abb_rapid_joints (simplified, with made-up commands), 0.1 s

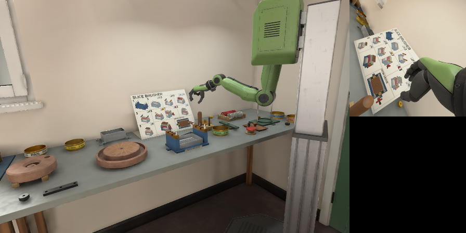R joints 1 2 114 -54 -14, 550 -179 204, 41 -19 -89, 90 21 37, 38, tips 15 20 124, 24 73 126, 6 73 125, -10 40 66. Torso joints 845. Base. Camera -127 978 438, 58 -78 -25, -81 -59 -5
MoveAbsJ [1.5,2.2,113.8,-54.4,-14.4], v10, fine, tool0;
g_MoveTo 37.9;
Set_thumb [14.7,20.0,124.4];
Set_index [24.2,73.0,125.7];
Set_middle [6.5,72.9,124.9];
Set_ring [-10.0,40.0,65.9];
Set_torso [844.6];
Set_base [0.0,0.0,0.0];

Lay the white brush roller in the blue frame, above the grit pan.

MoveAbsJ [1.5,2.3,113.8,-54.4,-14.4], v400, fine, tool0;
Set_thumb [14.7,20.1,124.3];
Set_index [24.2,72.6,125.6];
Set_middle [6.4,72.0,124.8];
Set_ring [-10.0,40.7,65.2];
Set_base [1.9,-0.1,-7.2];
